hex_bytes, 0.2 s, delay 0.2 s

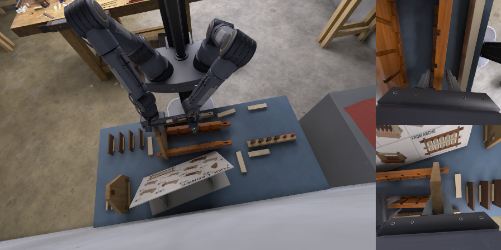R -229 790 333, 3 98 -21, -99 0 -15, 18. L -58 895 398, 0 100 1, -9 -1 100, 38. Base. Camera 947, -9 90 42, 99 10 0

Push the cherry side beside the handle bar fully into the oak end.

800800800800800800FFF800800800800800800FFF800800800
